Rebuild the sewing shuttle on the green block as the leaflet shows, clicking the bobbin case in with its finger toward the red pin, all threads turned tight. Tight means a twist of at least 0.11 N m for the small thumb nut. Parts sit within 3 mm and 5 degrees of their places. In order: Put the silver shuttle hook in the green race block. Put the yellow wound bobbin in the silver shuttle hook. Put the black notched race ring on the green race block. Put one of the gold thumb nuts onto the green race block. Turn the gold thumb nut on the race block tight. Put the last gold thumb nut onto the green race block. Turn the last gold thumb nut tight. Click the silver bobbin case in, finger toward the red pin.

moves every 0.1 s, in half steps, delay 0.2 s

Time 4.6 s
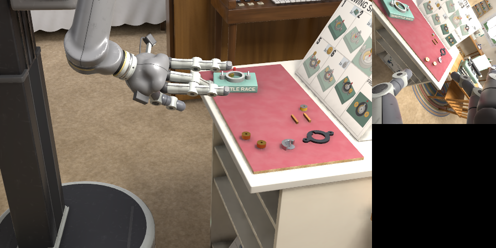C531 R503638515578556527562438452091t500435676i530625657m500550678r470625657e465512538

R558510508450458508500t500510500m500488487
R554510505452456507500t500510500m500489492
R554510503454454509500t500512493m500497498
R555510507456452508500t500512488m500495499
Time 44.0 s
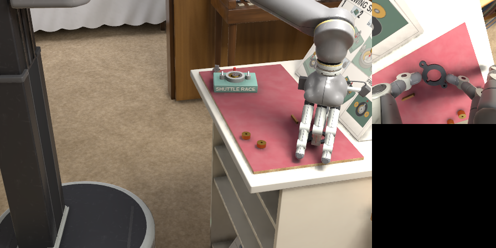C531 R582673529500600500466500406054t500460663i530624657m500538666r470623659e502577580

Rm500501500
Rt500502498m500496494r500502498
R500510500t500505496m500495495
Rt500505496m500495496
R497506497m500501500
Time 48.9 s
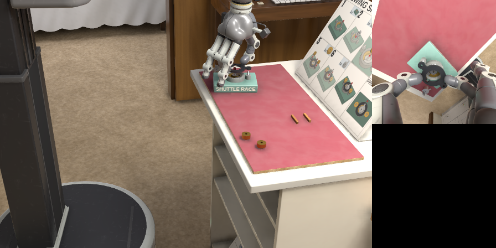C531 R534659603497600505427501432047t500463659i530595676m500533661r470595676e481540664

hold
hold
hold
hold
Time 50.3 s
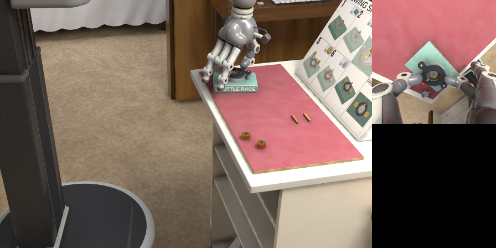C531 R535663603495600506427500432047t500463659i530595676m500533661r470595676e483542663

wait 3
Rt500503499m500494498
Rt500501500m500499500
Rt500498502m500502500
Rt500497504m500503502
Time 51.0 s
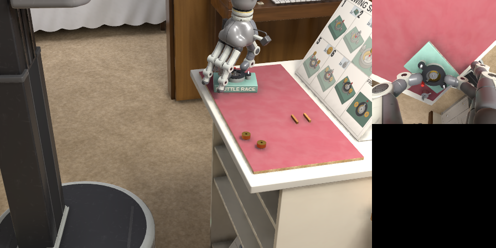C531 R535664603495600506427500432047t500463659i530595676m500533661r470595676e483543662

Rt500495507i500504498m500507507r500504498
Rt500497505i500515492r500515492
Rt500499502i500517491m500503504r500520488
Ri500516490m500500501r500519488
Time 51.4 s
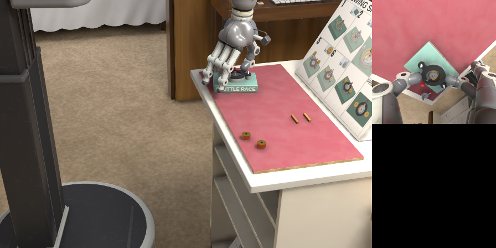C531 R535664603495600506427500432054t500459663i530596676m500537664r470596676e483543662

Ri500515489r500515489
Ri500512491
Ri500508493r500506495
hold
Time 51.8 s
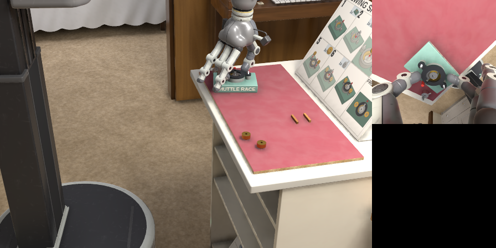C531 R535664603495600506427500432058t500458666i530616664m500540668r470618662e483543662

R500498500i500502498
R500494500
R499482498
R499466498
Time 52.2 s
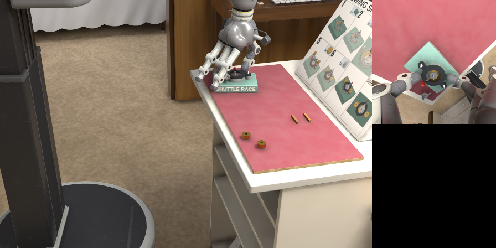C531 R535664603495600506427500432058t500459665i530624657m500540668r470624657e483543662

R500454500e489476506
R500444500e485470507
R500448500e487468504
R498464501
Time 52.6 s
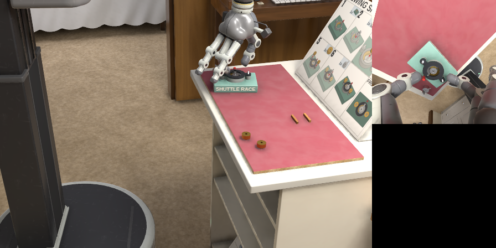C531 R535657603495600506427500432058t500459665i530625657m500540668r470624657e482538663

R500482500
R500494500
hold
hold
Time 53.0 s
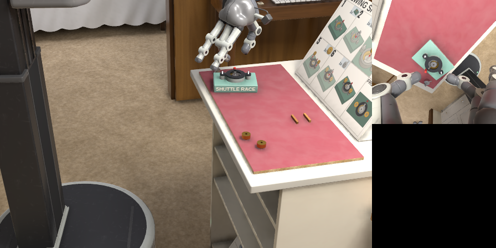C531 R534648603495600506427500432058t500459665i530625657m500540668r470624657e479533664

Rt500493508i500494505m500494503r500493505
Rt500507507i500485511r500485511
Rt500509506i500485511m500493503r500485511
Rt500514503i500484510m500493503r500484510
Rt500513502i500484509m500493503r500484509
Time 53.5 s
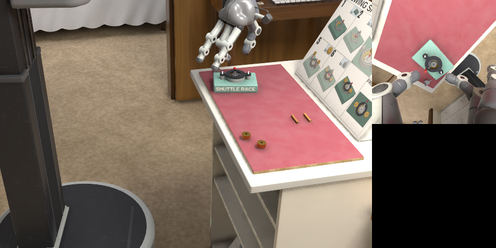C531 R534648603495600506427500432057t500456671i530619662m500536670r470617662e479533664

Rt500508501i500484509m500493502r500483508
Rt500502502i500483508m500494503r500483507
Ri500483507m500497503r500483507
Ri500483506m500500503r500483506
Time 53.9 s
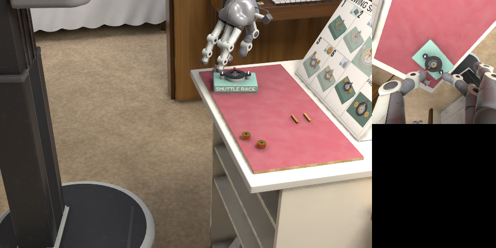C531 R534648603495600506427500432035t500470674i530598674m500528673r470597675e479533664

Ri500482505m500503502r500482505
Ri500482504r500482504
Ri500482503m500502501r500482503
R501498497i500482502r500482502
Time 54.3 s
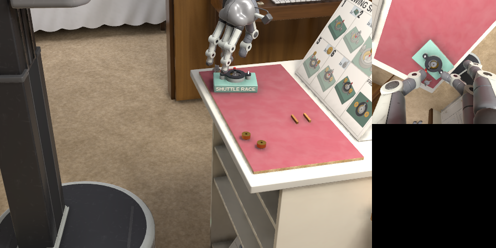C531 R534648603495600506427500432034t500469676i530577682m500527677r470576682e479533664

R500494487499504492500i500482501r500482501
R498488473497506484500i500482501r500482500
R496488463496508474500i500482500r500482499
R496492457494510464500i500482499r500482498
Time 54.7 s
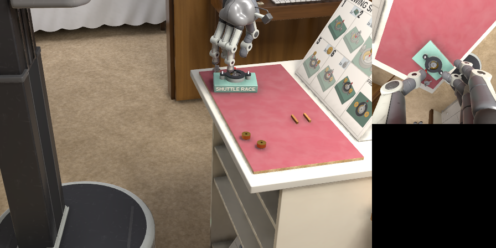C531 R535648602497600505426502432036t500469676i530554685m500529678r470553686e479532664

R496496451491512461500i500482498r500482498e483500518
R495496441492514463500i500483497r500483497e492512515
R496500423491518467500i500483496r500483496
R497502406491522472500i500486496r500486496
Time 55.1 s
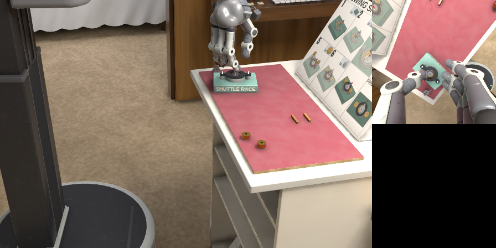C531 R535646592522598501424517438037t500469676i530532685m500529678r470531684e476530666

R499506395494524483500i500490496r500490496
R502510390498524494500i500493497
R503514387501522504500
R502516392504520511500i500498499e558522414
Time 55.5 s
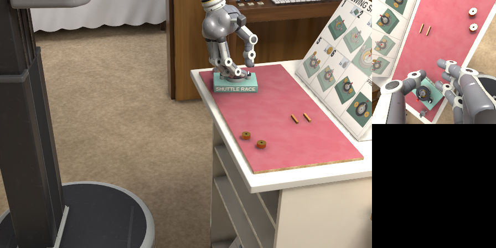C531 R534646572540591490420530449037t500469676i530514680m500529678r470513679e482535661

R504520402509518520500e555522404
R505522412514516529500e551520393
R507526418518512534500e546524384
R505532425519510534500e539534382
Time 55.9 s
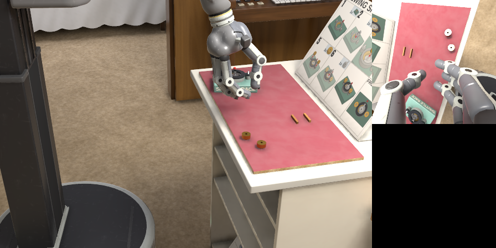C531 R535650548530595489410524463036t500469676i530510678m500529678r470511678e495539642

R501538439514508525500
R501540453506504513500
R501524477504500505500
hold
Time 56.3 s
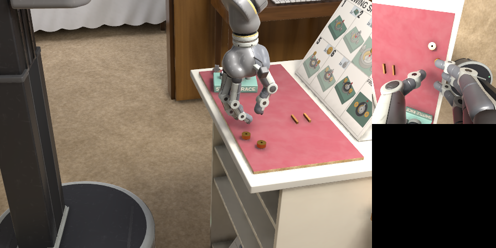C531 R536657532506600500404506473036t500469676i530510678m500529678r470511678e504546617

R500498500499500498500
hold
hold
hold
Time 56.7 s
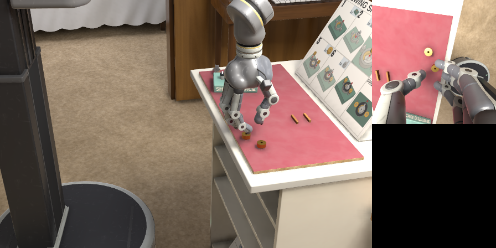C531 R535661529504600502404504473036t500469676i530510678m500529678r470511678e505548612

hold
hold
hold
R500516500
R500530500
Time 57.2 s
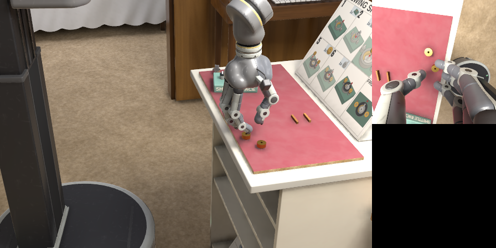C531 R536661529504600502404505473036t500469676i530510678m500529678r470511678e505548612

R500534500
R500532500
R500524500
R500516500498500501500
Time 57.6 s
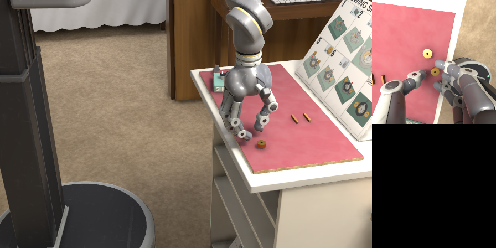C531 R536667529504600502404505473036t500469676i530510678m500529678r470511678e505551611

hold
hold
R500502500m500500501
hold
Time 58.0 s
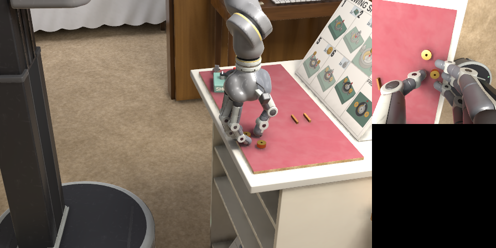C531 R536669529504600501404504473036t500469676i530510678m500528678r470511678e505554611

Rt500511500i500493496r500492496
Rt500512500i500492496m500491500r500491495
Ri500492496m500489498r500492496
Ri500494496r500494496
Rt500503500m500494498r500496496
Rt500504499i500497497m500494498r500497497
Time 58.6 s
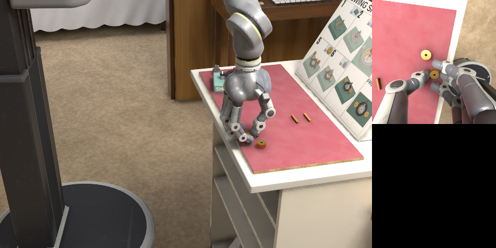C531 R535669529504600501404504473020t500479676i530503674m500522678r470503674e505554611

Rt500506499i500497497m500492498r500497497
Rt500507498i500497497r500498497
Rt500508498i500498497m500491498
Rt500509497r500499499
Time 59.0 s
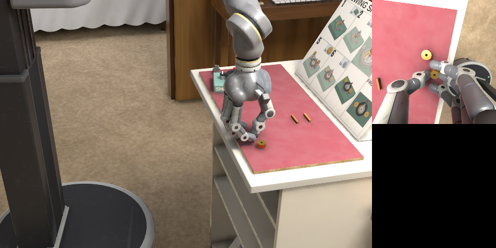C531 R536670529504600501404504473017t500480676i530498670m500521677r470498670e505554611

Rt500509496
hold
hold
R500496500
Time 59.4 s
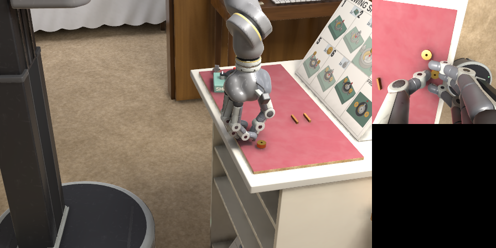C531 R536669529504600501404504473016t500481676i530496667m500521678r470496667e505554611

R500490500
R500478500
R500472500
R500482500
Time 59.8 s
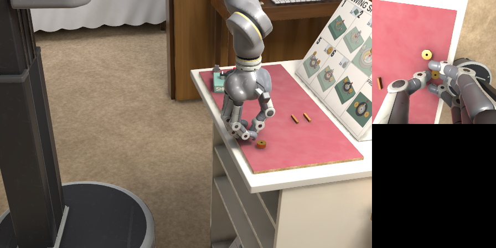C531 R536668529504600501404504473016t500482675i530496667m500522678r470496667e505553611

R500494500
hold
hold
R500478513496488495500
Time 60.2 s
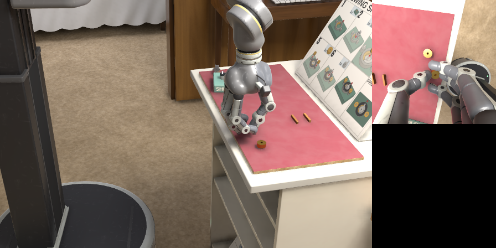C531 R536665529504600501404504473016t500483675i530496667m500522678r470496667e505551612

R501458529492476490500
R502458546484464482500e482476586
R503470554475454475500e474490607
R502478563472446471500e466498614
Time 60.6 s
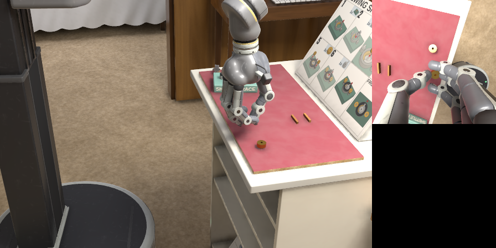C531 R536659533510599497408508461016t500483675i530496667m500522678r470496667e504547617

R504480568470442474500e460510610
R504484577471436482500e454524610
R507486586470426493500e450532598
R510488594473422501500e447534593
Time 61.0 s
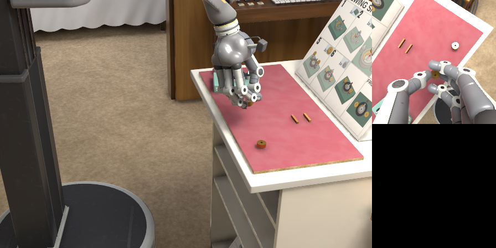C531 R537653547533593486436511424016t500483675i530496667m500522678r470496667e497546642

R510492596474422504500
R513496597478422509500
R513500597480424517500
R514500592487430523500e456552546
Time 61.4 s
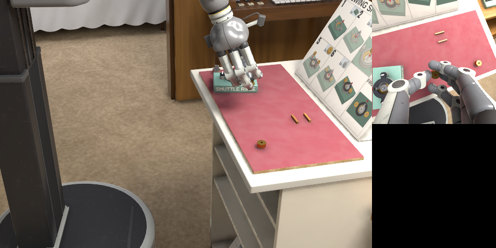C531 R540651568541591489490492401016t500483675i530496667m500522678r470496667e484554663

R514502586492436532500e473548526
R513506578496444539500
R514506569499454540500
R511508559499466536500
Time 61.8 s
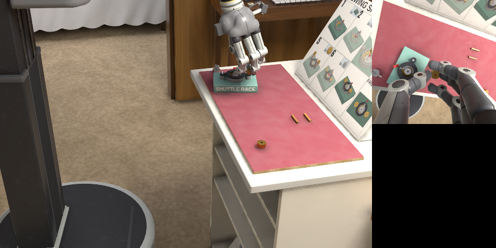C531 R542651589525597497544486411016t500483675i530496667m500522678r470496667e475564673

R511510553501480527500
R508508537501490516500
R503504516502496506500
hold
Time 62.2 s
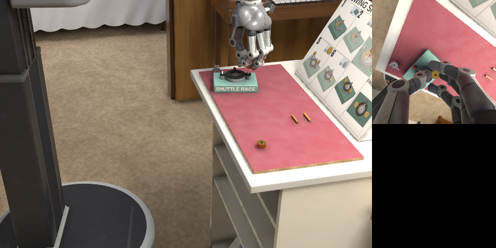C531 R544653602501600499565499424016t500483675i530496667m500522678r470496667e476563672

hold
hold
hold
hold
hold
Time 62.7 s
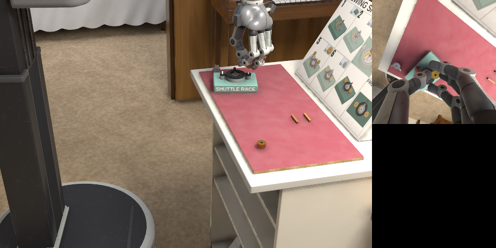C531 R544654603500600500565500424016t500483675i530496667m500522678r470496667e476563672

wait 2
R498506501
R498514501
R500514500
R500510500
R500508500
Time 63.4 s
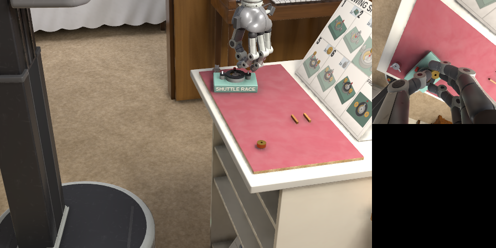C531 R544656603500600500565500424016t500483675i530496667m500522678r470496667e476564672

R500508500
R500508500
R500506500
R501504497
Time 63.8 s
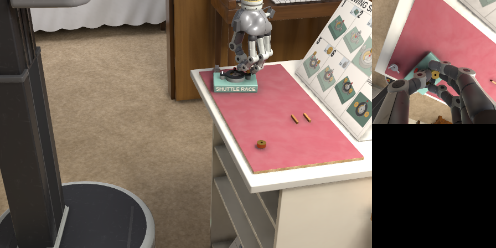C531 R544658603500600500565500424016t500482675i530496667m500522678r470496667e476565672

hold
hold
R500502500500542500500t500499501
R501502502500584500500
R501502502501596502500t500499501e508474493
